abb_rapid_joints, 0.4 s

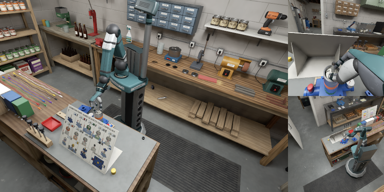R joints -25 15 144 -28 48, 456 223 197, 11 55 -83, 98 -20 0, 9, tips 16 30 124, 16 63 125, 7 45 62. Torso joints 675. Base. Camera 857 1003 1008, -60 -52 -61, -70 70 9
MoveAbsJ [-24.9,15.2,144.1,-27.8,48.1], vmax, fine, tool0;
g_MoveTo 9.0;
Set_thumb [16.1,29.9,124.3];
Set_index [15.9,62.6,125.4];
Set_middle [6.7,45.3,62.3];
Set_torso [674.5];
Set_base [0.0,0.0,0.0];

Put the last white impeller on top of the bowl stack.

MoveAbsJ [-24.9,15.1,144.2,-27.8,48.1], vmax, fine, tool0;
g_MoveTo 13.5;
Set_thumb [16.1,26.9,124.3];
Set_index [15.9,65.6,125.4];
Set_middle [6.7,45.2,63.3];
